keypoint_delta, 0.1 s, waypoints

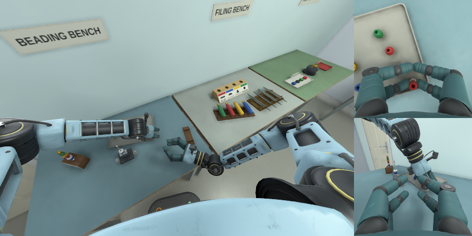R -42 518 230, -93 0 37, 37 1 93, 18, tips 19 -17 132, 19 17 131, -19 17 131, -19 -17 131. L -156 600 349, 3 91 42, 100 0 -8, 0, tips 19 7 108, 19 -7 108, -19 -13 110, -19 13 109. Base. Camera 615, 0 79 61, 100 0 0

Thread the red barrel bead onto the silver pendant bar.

R500500500499500496502500504t500499500i500500501m500501500r500499500 L469429469502501500502501500t500499500i500501499m500503498r500497499 B500500500
